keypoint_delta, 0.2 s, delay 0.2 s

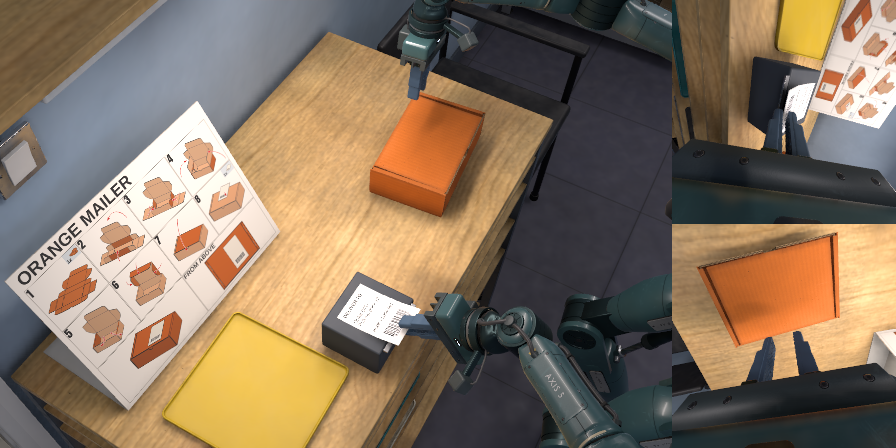R 152 971 1025, -6 98 -16, -42 -17 -89, 26. L 118 1048 566, -69 61 39, -52 -79 32, 6. Base. Camera 1143, 0 81 59, 100 0 0

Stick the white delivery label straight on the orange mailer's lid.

R500500500 L500499500504505498497495502 B500500500
